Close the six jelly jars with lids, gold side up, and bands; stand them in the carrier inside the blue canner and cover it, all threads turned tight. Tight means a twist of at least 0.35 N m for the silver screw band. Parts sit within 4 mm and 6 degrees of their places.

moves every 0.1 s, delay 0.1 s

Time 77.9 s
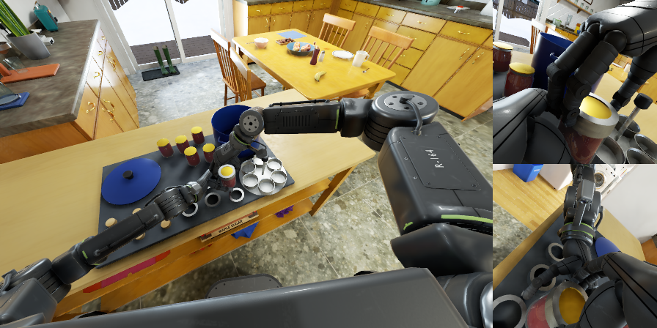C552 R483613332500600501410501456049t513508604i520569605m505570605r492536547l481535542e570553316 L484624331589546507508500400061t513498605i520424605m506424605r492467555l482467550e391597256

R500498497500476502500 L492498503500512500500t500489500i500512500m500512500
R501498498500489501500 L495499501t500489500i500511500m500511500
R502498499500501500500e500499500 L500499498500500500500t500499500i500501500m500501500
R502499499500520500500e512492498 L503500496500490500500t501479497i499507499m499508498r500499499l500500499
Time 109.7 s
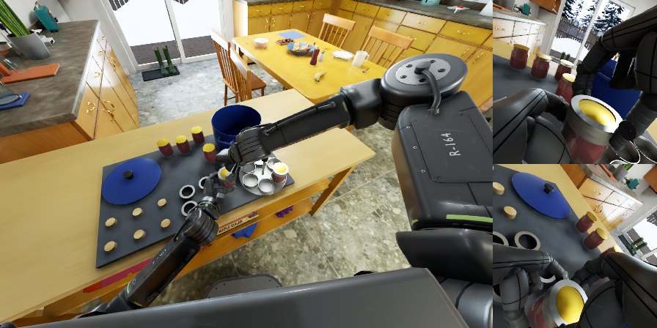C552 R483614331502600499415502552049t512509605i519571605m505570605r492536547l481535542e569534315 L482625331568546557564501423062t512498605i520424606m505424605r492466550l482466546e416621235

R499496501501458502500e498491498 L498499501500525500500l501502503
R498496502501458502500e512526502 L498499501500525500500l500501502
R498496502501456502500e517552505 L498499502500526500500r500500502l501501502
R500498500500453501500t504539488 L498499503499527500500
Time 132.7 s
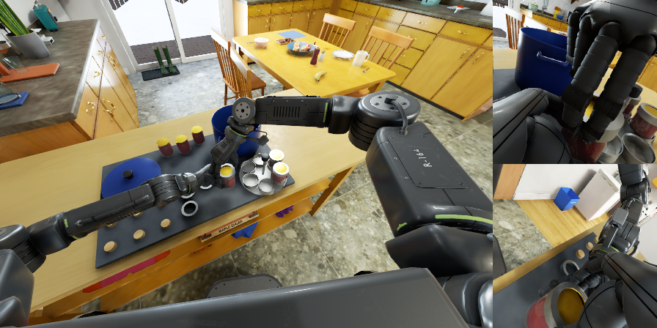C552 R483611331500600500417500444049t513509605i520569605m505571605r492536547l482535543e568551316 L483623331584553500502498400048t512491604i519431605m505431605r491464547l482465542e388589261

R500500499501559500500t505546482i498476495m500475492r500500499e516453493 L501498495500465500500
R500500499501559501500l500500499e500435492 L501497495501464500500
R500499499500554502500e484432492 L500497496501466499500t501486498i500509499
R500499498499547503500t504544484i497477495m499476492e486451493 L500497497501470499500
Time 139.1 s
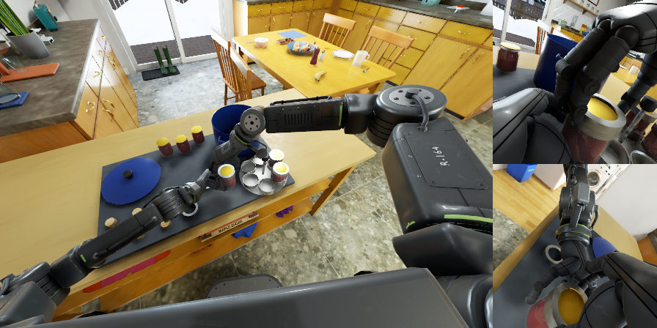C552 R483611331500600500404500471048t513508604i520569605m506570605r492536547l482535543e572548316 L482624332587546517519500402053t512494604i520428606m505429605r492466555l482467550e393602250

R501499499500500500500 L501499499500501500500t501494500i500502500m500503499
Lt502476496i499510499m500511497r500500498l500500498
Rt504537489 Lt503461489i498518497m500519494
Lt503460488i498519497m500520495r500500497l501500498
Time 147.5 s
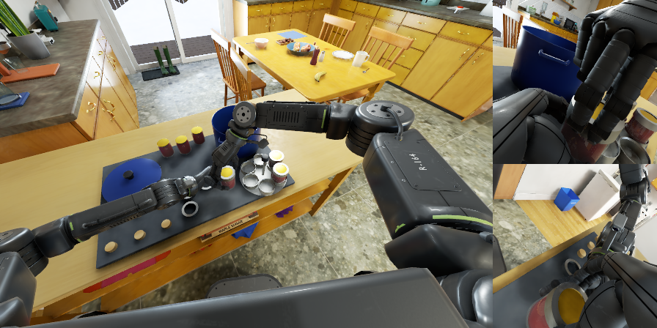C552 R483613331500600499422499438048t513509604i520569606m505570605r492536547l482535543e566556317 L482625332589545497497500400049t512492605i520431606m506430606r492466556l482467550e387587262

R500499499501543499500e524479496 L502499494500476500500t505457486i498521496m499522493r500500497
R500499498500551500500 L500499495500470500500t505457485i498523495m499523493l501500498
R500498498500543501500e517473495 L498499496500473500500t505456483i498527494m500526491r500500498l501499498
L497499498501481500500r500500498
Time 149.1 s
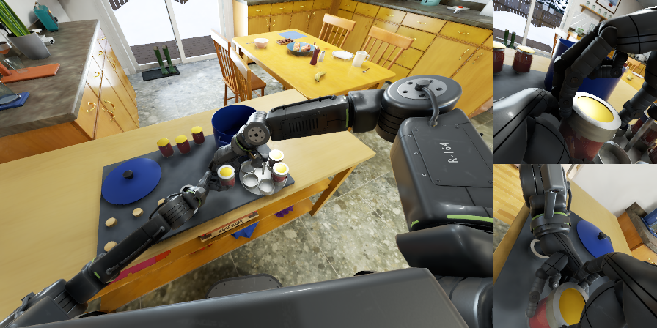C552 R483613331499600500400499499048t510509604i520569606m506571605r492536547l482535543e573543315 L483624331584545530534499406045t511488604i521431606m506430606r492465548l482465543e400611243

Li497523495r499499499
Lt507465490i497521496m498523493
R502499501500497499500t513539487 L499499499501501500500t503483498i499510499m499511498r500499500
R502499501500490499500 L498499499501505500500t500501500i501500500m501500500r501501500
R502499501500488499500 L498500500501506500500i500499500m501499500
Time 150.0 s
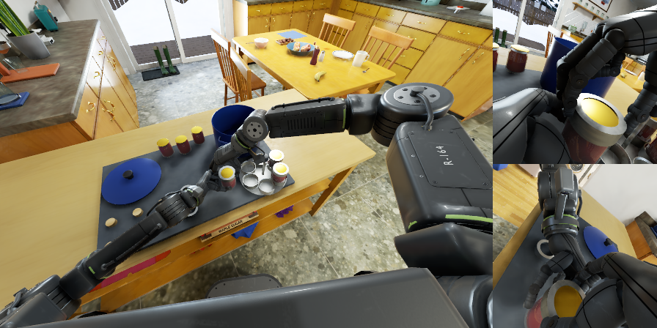C552 R483613332500600500401500488046t526510604i517570605m504568605r492536547l482535543e573547315 L482624331586545525528500404053t511493604i521428606m506427606r492465547l482465543e398608245

R500499498t491538488i500478496 Lt501512499i499490499m499491499r499501503l500501502
Lt502509499i499494499m499495499r500501506l500502504
Rt492538489m501482495 L500499499t501502500i499500500m499500500
R504496501 L496496498t501498501
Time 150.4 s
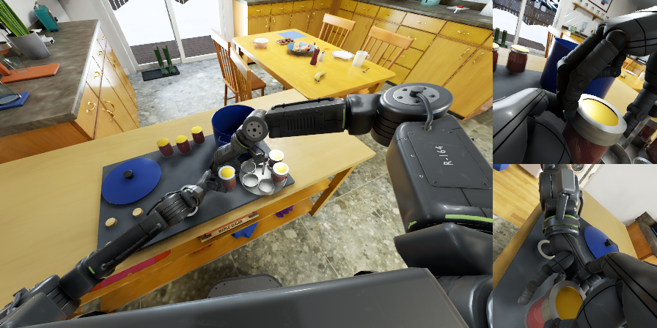C552 R483613331500600500401500488047t520509604i518570605m504569605r492536547l482535543e573547315 L482624331586545525528500404072t512504604i520419605m506419605r492466552l482466546e398608245

R509492505500501500500t494538488i500479496 L489493497t500497501m500502500r500500503l501500503
R514490511500506500500 L474489502500499500500e478480501
R516490517500513500500t498538489i500481497m501480494e512487495 L458487509500498501500
R514492520500520500500 L445488520499495501500l500500501
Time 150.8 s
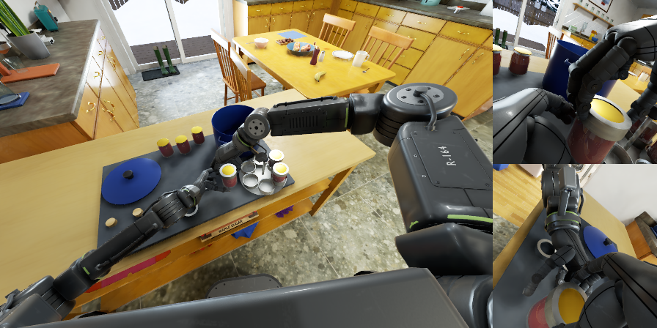C552 R486611334500600500400500490048t511509604i520569605m505570605r492536547l482535543e576546314 L478622332586545526529500404067t513501605i520421606m506421605r492466555l482467549e393603245

R512495520501524500500t503536490i498482497m501480494 L437490528499493501500
R509496518501526500500t504535491m500480495 L433492534499491501500
R508497517501527500500i498483498m500481495 L432493537500490502500
R507498516500527500500m499481495 L431494538500490502500
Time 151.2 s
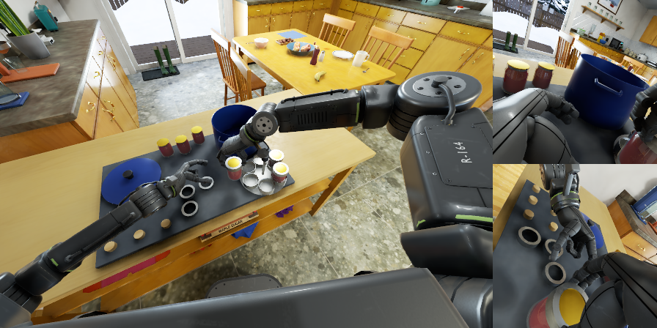C552 R489610340501600500401501515048t510509604i520569605m506571605r492536547l482535543e577539313 L459619340583546531535499406067t513501605i520421606m506421605r492466555l482467550e384593246

R507499516500527500500 L431494539500489502500
R507499517500527500500 L431494539499489502500
R507499517501527500500t506537490i497482497m499480495 L432493539499489502500
R508499516501527499500e495492500 L432493539499489502500
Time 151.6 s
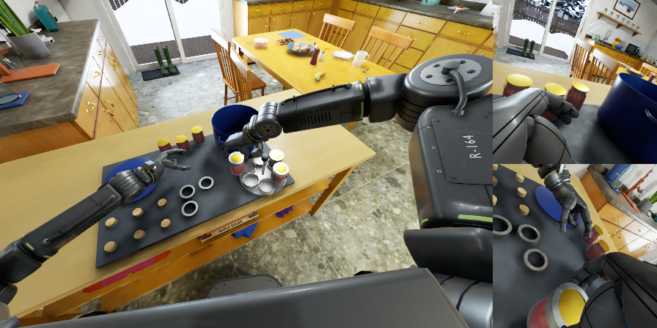C552 R492610345501600500409501542048t510509604i520568606m506571605r492536547l482535543e576534313 L438618353579548539545499411067t513501605i520421606m506421605r492466555l482467550e380585249

R509500515501527499500e495497501 L432494539499489502500
R510500515501527500500t505539488i498481496m500479494e497500501 L434496538500490502500
R511499515501527500500 L437498536500491502500
R512499514501527500500 L447502530500493502500
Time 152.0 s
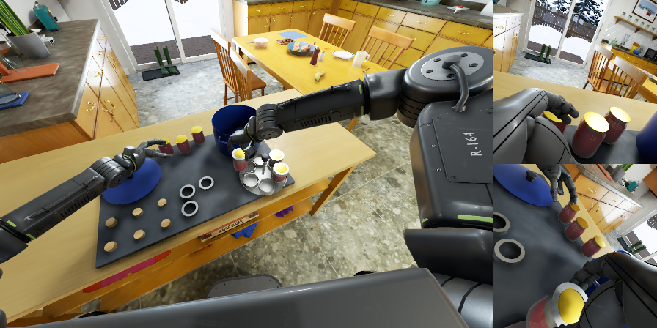C552 R494610350502600500425501566048t513508604i519569606m506570605r492536547l482535543e575533313 L418617366574549547554499416067t513501605i520421606m506421605r492466555l482467550e379576256

R513499513500527500500 L461507521
R514500512500527500500 L475507512
R515500512500527500500
R515499511501527500500
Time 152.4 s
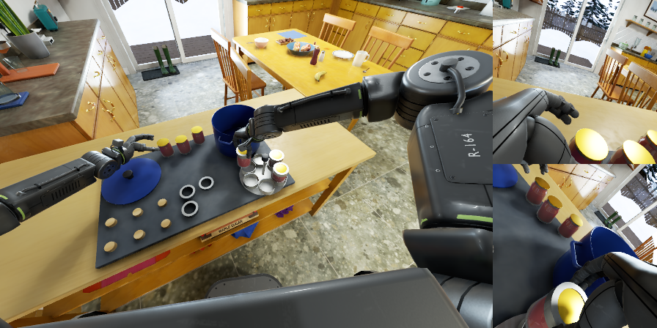C552 R498610354502600500447501585048t514508604i519569606m506570605r492536547l482535543e575535313 L405619372571550550558500418067t513501605i520421606m506421605r492466555l482467550e379567264

R516499511501527499500e495501502
R516499510501527499500e494500502
R516500509501527499500t502539489i498481497e491500503
R517500508501527500500e491501503
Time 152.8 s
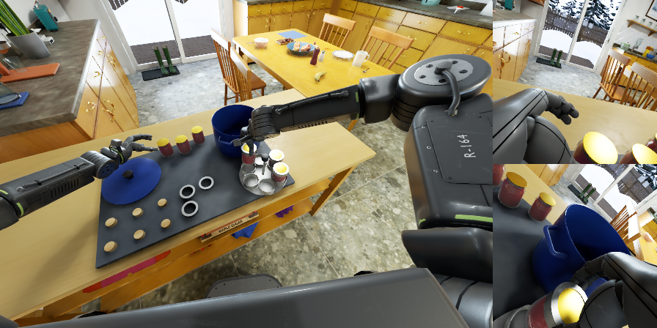C552 R503611358502600500473501596048t514508604i519569606m506570605r492536547l482535543e574536313 L404620373571550550558500418067t513501605i520421606m506421605r492466555l482467550e380567264

R517501508501527500500
R519502509500526500500
R522504511500526499500
R521508510500521499500
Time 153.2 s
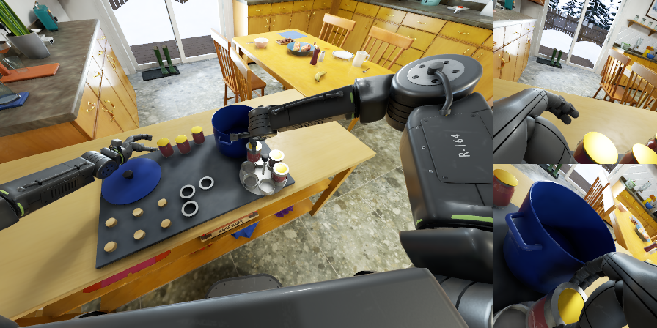C552 R508612361502600499501501600048t514508604i519569606m506570605r492536547l482535543e572537314 L404620373571550550558500419067t513501605i520421606m506421605r492466555l482467550e380567264

R518511508
R512511505501507500500
hold
hold
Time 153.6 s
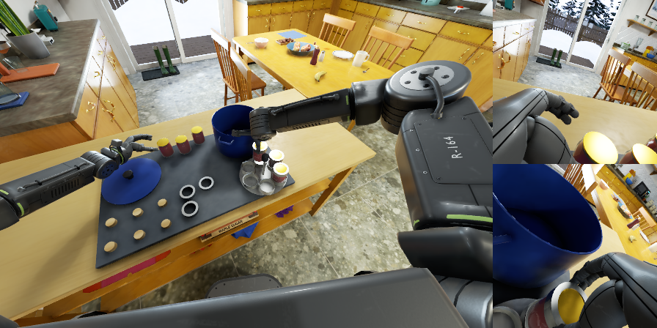C552 R513615364503600499516500599048t514508604i519569606m506570605r492536547l482535543e572539314 L404620373571550550558500418067t513501605i520421606m506421605r492466555l482467550e380567264

hold
hold
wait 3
L503499498
hold
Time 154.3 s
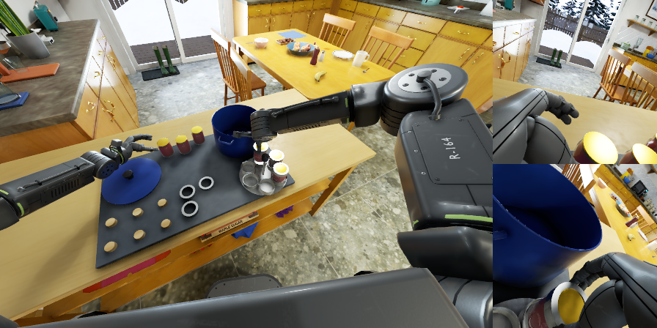C552 R513616364503600500517500599048t514508604i519569606m506570605r492536547l482535543e572539315 L405620373571550550558500418067t513501605i520421606m506421605r492466555l482467550e380567264

hold
hold
hold
R502502500500500501500
R503506500501500502500t501535491i499483498m499482495
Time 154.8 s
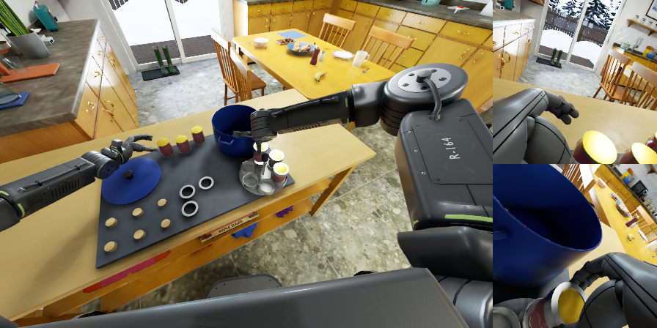C552 R513616364502600500517500599048t514508604i519569606m506570605r492536547l482535543e573539315 L405620373571550550558500418067t513501605i520421606m506421605r492466555l482467550e380568264

R503512500t501532492i499485498m499483496
R503516499t501531493i499486498m499484496e497509502
R502516499t501529494
R501513499t501522497i499490499m500488498
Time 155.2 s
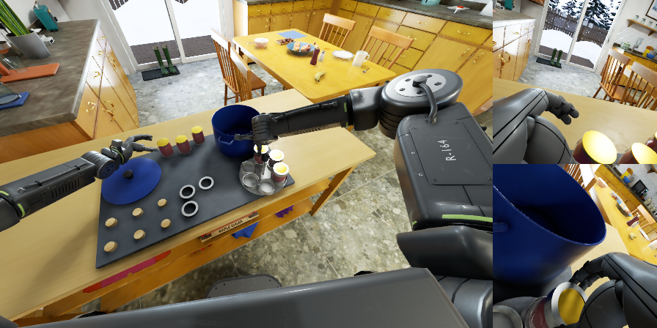C552 R514620364501600500517500599049t513508604i520569606m505570605r492536547l482535543e573542315 L405620373570550550558500418067t513501605i520421606m506421605r492466555l482467550e380568264

Rt500508500i500497500m500496500
R501503499500499500500t501500500i500501500m500501500
R501500499t500499500i500502500m500501500
Rt500499500i500502500m500502500
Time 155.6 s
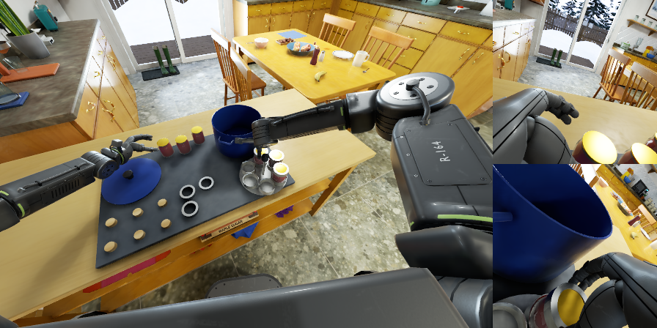C552 R514622364501600500516499599053t513506605i520570606m505572606r492536547l482535543e572543315 L405620373571550550558500418067t513501605i520421606m506421605r492466555l482467550e380568264

Rt500499500i500502500m500502500
Rt500495499i500505500m500506500r500499501l500500501
Rt500494500i500507500m500507500r500498503l501498502
Rt500496500i500504500m500504500r500499505l500499504
Rt499500500m500500499r500499504
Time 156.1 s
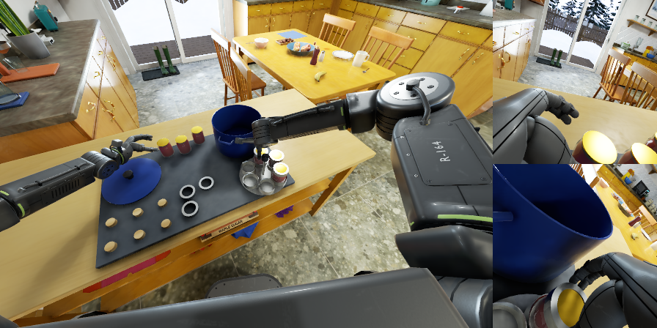C552 R514622365501600500516500599064t513501604i520576606m505578606r492534548l482534544e572543315 L405620373571550550558500418067t513501605i520421606m506421605r492466555l482467550e380568264

Rt500502500l500500502
R501499499t500502500m500498500r500501503l500500503
R501493499r500501503
R501485499t500498500i500502499m500502500
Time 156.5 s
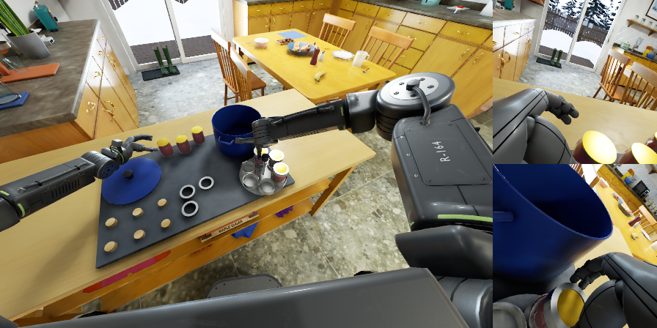C552 R514622365501600500516500599062t513502604i520576606m505576605r492535553l482533548e572543315 L405620373571550550558500418067t513501605i520421606m506421605r492466555l482467550e380568264

R501469499500496500500t500498500
R500456498500491500500m500502500r500499501l501499501e513475492
R498449495500485500500e515471490
R495452491500480500500e515472489
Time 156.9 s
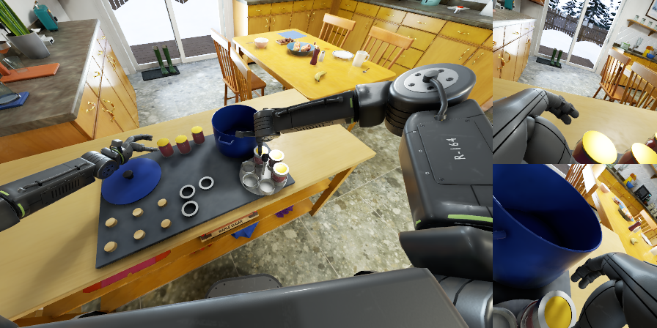C552 R513611364501600500509499600066t513500604i520578605m505578605r492534555l482533550e576537313 L405620373571550550558500418067t513501605i520421606m506421605r492466555l482467550e380567264

R488466483500477500500
R481481476500475500500
R476498470500475501500
R474509468499475500500
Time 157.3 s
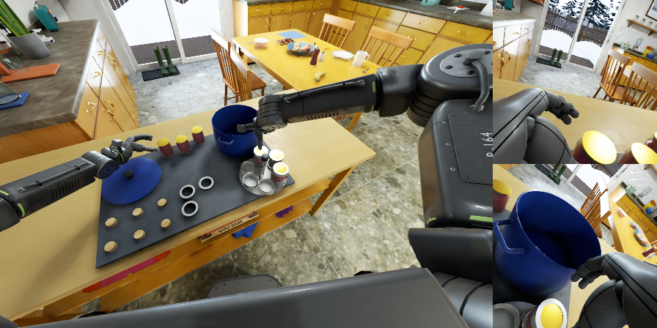C552 R508603359501600501484499599066t513500604i520578605m505578605r492534555l482532550e579532311 L405620373571550550558500418067t513501605i520421606m506421605r492466555l482467550e380568264

R474516467499475500500
R474519467499474500500
R474520467500474501500e492509505
R472520468500474501500
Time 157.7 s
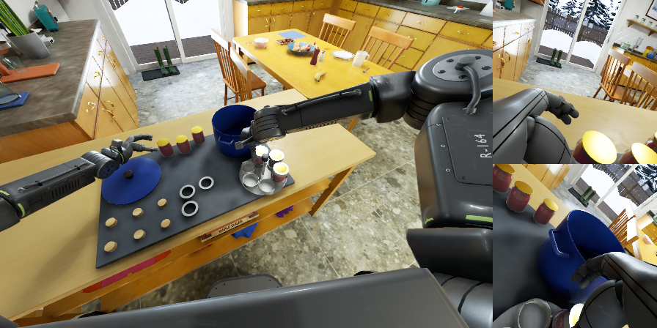C552 R500608349501600501458500591066t513500604i520578605m505578605r492534555l482532550e578534312 L405620373571550550558500418067t513501605i520421606m506421605r492466555l482467550e380568264

R470520472500475501500
R468520476499475501500
R465521481499474500500
R463521485499474500500
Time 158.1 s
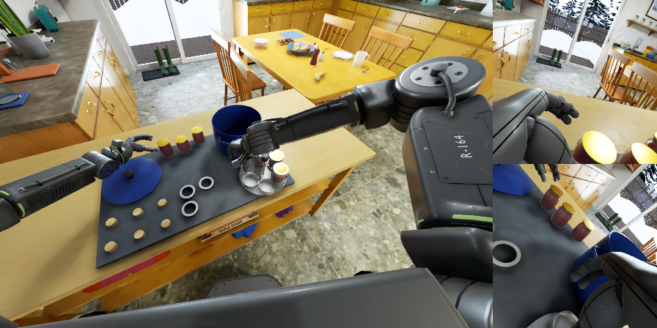C552 R490615341501600500435500576066t513500604i520578605m505578605r492534555l482532550e573537314 L405620373570550550558500419067t513501605i520421606m506421605r492466555l482467550e380568264

R461520489500474501500e466508509
R460520491500475501500e462505508
R460519493500475501500
R459520494500475501500e458510506 L502498499
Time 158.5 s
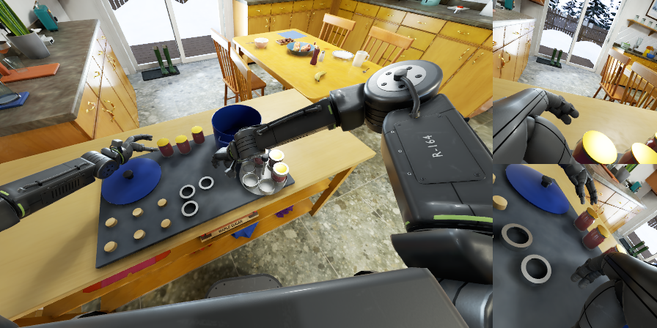C552 R478621339501600500417501556066t513500604i520578605m505578605r492534555l482532550e562539317 L405620373570550550558500419067t513501605i520421606m506421605r492466555l482467550e380567264

R457522494500477501500e459520505
R456525494501481501500e462533504
R464524495501487501500e472537503
R475521496e482538501
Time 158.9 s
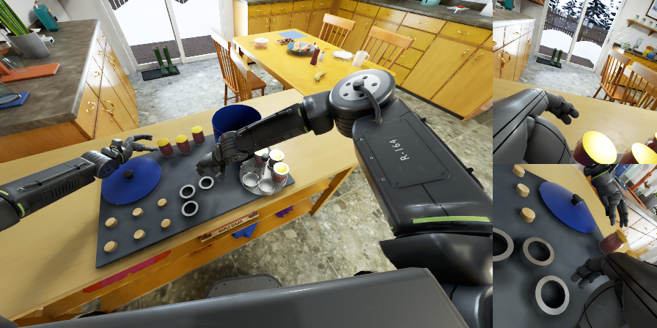C552 R465628337501600500407501536066t513500604i520578605m505578605r492534555l482532550e550546318 L405620373570550550558500419067t513501605i520421606m506421605r492466555l482467550e380567264

R487514497500497501500e492527500
Re496517500
hold
hold
